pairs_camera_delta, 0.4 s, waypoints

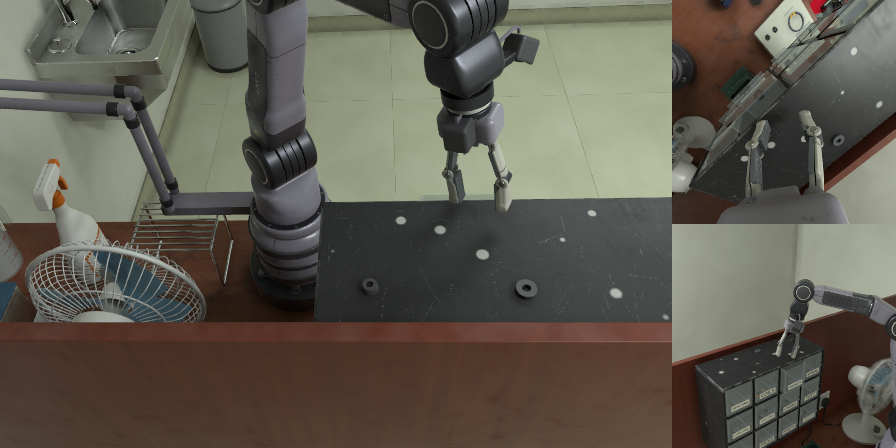R 145 -32 605, 25 70 67, 84 19 -51, 36. Camera 488, -6 -63 -78

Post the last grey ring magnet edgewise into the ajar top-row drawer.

position x=+13 y=+33 z=-32 rotation rx=+16.2 ry=+20.6 rz=+2.9
